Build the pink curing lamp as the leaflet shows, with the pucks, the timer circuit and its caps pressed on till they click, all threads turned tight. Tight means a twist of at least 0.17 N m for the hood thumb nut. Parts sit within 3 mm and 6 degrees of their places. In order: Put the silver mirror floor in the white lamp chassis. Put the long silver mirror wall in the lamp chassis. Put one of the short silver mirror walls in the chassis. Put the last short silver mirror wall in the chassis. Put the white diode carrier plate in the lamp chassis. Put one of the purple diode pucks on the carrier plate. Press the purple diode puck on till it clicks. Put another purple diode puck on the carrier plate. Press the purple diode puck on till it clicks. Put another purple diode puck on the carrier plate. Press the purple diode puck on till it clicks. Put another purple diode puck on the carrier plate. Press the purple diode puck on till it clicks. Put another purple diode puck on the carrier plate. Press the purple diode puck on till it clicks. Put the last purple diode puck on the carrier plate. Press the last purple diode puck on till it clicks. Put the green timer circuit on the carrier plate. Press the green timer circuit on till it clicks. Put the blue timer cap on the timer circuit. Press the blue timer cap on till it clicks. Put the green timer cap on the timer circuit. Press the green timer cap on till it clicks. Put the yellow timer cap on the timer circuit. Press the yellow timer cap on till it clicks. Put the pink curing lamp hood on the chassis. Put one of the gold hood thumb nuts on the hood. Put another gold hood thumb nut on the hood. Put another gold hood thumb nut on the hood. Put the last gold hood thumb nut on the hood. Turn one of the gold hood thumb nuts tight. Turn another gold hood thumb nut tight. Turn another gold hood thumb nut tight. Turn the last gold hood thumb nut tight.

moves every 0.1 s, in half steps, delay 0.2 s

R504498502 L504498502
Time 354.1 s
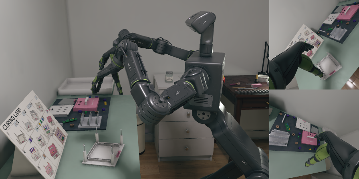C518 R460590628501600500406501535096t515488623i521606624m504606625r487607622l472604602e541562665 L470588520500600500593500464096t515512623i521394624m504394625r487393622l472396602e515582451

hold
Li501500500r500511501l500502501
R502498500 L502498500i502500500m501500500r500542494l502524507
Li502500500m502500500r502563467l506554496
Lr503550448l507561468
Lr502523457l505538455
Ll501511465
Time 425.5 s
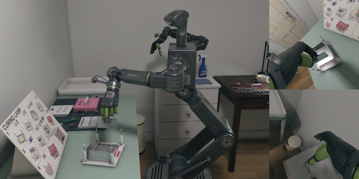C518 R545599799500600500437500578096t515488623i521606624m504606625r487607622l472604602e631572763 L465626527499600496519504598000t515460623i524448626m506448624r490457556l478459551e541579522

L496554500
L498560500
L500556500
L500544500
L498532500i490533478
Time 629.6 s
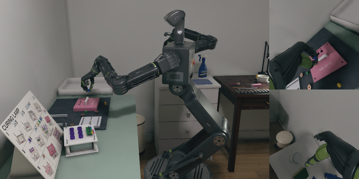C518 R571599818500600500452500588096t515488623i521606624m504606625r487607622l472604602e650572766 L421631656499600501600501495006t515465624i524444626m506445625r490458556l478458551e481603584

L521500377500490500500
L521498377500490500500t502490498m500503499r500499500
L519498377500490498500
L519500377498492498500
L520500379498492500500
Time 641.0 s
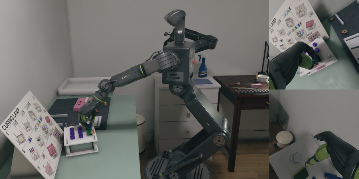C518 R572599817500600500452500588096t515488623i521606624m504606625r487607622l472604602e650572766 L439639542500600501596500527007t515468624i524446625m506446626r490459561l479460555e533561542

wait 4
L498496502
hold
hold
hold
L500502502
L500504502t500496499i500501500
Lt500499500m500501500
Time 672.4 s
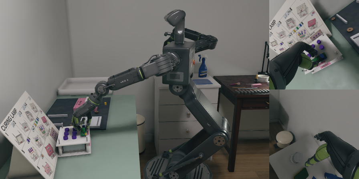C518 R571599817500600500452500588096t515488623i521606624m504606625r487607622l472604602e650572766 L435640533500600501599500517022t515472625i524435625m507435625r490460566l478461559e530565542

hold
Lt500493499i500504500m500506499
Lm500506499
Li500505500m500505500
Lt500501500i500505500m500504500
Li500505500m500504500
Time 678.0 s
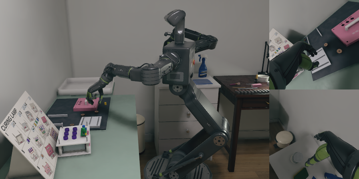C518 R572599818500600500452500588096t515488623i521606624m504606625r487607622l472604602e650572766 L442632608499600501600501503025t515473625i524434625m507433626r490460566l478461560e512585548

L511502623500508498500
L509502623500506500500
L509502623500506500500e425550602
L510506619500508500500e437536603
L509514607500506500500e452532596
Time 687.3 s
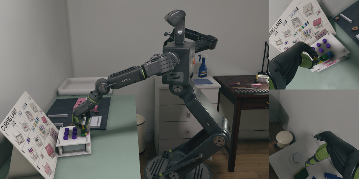C518 R571599817500600500452500588096t515488623i521606624m504606625r487607622l472604602e650572766 L435634526500600501599500516006t515467625i524446625m506446625r490457556l478459551e531564542

L498506502
L498514502
L498518502
L500514502
L500508502
hold
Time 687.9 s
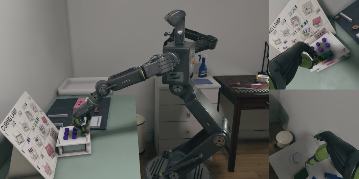C518 R571599817500600500452500588096t515488623i521606624m504606625r487607622l472604602e650572766 L435637526500600502599500516006t515467625i524446625m506446625r490457556l478459551e530565542

L498500504
hold
hold
hold
L498500500
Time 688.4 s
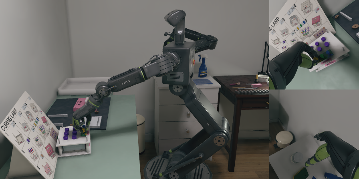C518 R571599817500600500452500588096t515488623i521606624m504606625r487607622l472604602e650572766 L435638526500600502599500516006t515467625i524446625m506446625r490457556l478459551e530565542

L498502500
L498508502
L498512502
L498508502498498500500
hold
hold
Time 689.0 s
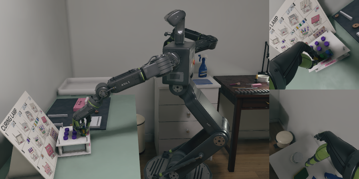C518 R572599817500600500452500588096t515488623i521606624m504606625r487607622l472604602e650572766 L435640526500600501599500516006t514467625i524446625m506447625r490457556l478459551e529566542

Lt501492498i499505498m500503498
Lt500497499i499502499m500501499
Lt500501500i500499500m500499500
Lt500503500i500497500m500497500
Lt500505500i500495500m500495500
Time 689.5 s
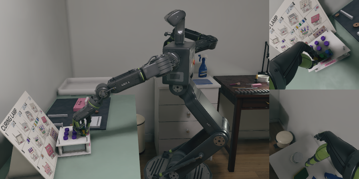C518 R572599817500600500452500588096t515488623i521606624m504606625r487607622l472604602e650572766 L435640526500600501599500517007t514468625i524446625m506446624r490457556l478459551e529566542

Lt501508500i500489500m500487501r500502504l500500503
Lt501503499i500491500m500490501r500501504l500501503
Lt501500499r500502507l501502506
Lm500499500r500500504l501501503
Lt500499500r500500503l500500503
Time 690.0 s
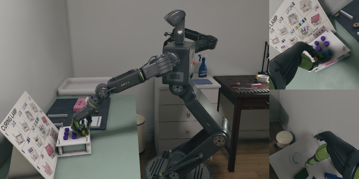C518 R571599817500600500452500588096t515488623i521606624m504606625r487607622l472604602e650572766 L435640526500600501599500517025t515474625i524435625m506434625r490458559l478459554e529566542

L498496502r500500502l500500502
L498488502r500500502
L500480502i500499500m500499500r500500502
L502476502l501500501
L502478500500500496500r500501501
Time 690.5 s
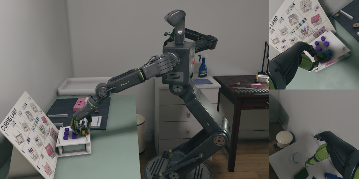C518 R571599817500600500452500588096t515488623i521606624m504606625r487607622l472604602e650572766 L435639526500600501599500517024t515473624i524434625m506434625r490459564l478460558e530565542

L506486501503502488500
L510494499504502482500r500501501
L512496497504500480500
L514496497504500480500
L512502499503500484500
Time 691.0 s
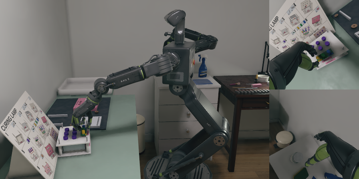C518 R572599817500600500452500588096t515488623i521606624m504606625r487607622l472604602e650572766 L438635526509600502598490516025t515473624i524433625m506433625r490460566l479460559e529566542

L506510501501500490500
L500514500
L500522502500500498500
L500530502i500498501
L502536502
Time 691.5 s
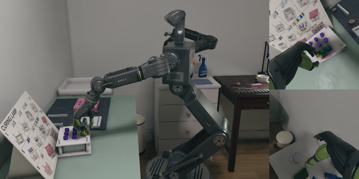C518 R572599818500600500452500588096t515488623i521606624m504606625r487607622l472604602e650572766 L440636525518598504597482516024t515473624i524435624m506433625r490460566l479460559e526568543

L504544502i500494503
L506550501i501492503
L506550501i501489504
Li502487505
L510548501i502484506
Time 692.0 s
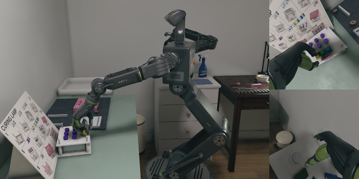C518 R572599818499600500452500588096t515488623i521606624m504606625r487607622l472604602e650572766 L439637525515599505597485517020t515473624i522442622m506433625r490460566l479460559e526569543

Li503482506
Li503479506
Li503478506
L510536501i503476506
L510520501i503475505
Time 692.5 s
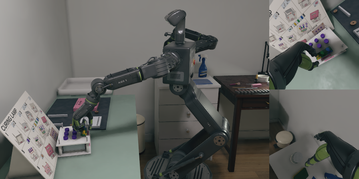C518 R572599818499600500452500588096t515488623i521606624m504606625r487607622l472604602e650572766 L439637525514599505597485517020t515473624i522442623m506433625r490460566l479460559e526569543

L506504501i503476504
L502492500t500499500i503480502m500502500
L496492502498500500500i503482501
L490498505497500508500i501499500
L487500507497500516500i498514498
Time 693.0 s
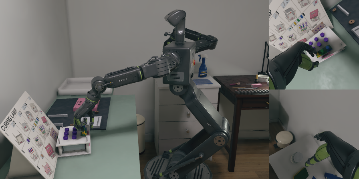C518 R571599817500600500452500588096t515488623i521606624m504606625r487607622l472604602e650572766 L440635525518598505597481516030t515472624i526420628m506434625r490460566l479460559e527568543

L487500507496500520500i498516498
L487502507496500520500i498511498
L485504507497500516500i499505499
L490510505497500510500
L494518501500500504500
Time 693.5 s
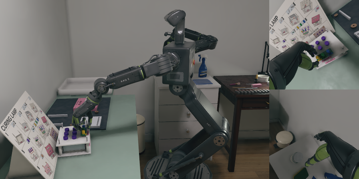C518 R572599818500600500452500588096t515488623i521606624m504606625r487607622l472604602e650572766 L437635526503600502599497516023t515472624i524433626m506435625r490460566l479460559e530565542

L498520502
L498516502
L500508502
hold
hold
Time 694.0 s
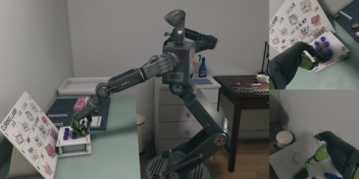C518 R572599817500600500452500588096t515488623i521606624m504606625r487607622l472604602e650572766 L435640526500600501599500516022t515472624i524435625m506435625r490460566l479460559e529566542

Lt500496500i500505500m500505500
hold
L498500502t500496500i500505500m500505500
Lt500496500i500505500m500505500
Lt500496500i500505500m500505500
